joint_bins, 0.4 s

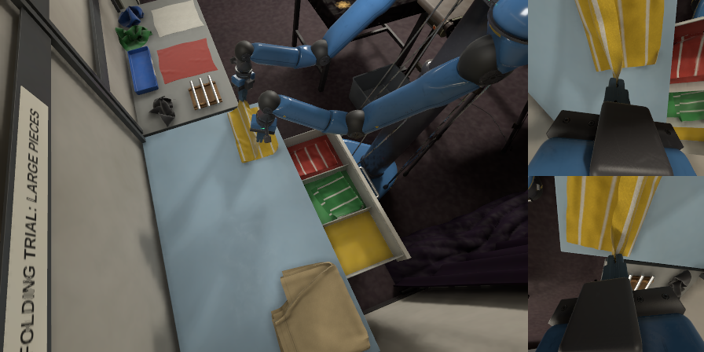R joints 1 33 75 5 -99 -123, 660 -206 937, 17 9 -98, 82 53 19, 3. L joints -19 32 79 -1 -100 -88, 626 32 945, 19 -4 -98, -94 28 -19, 2. Torso joints 709. Base. Camera 691 596 1826, -5 -41 -91, -98 20 -4

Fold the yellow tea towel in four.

127 114 132 122 126 108 0 124 117 125 131 128 114 7 128 128 128 128
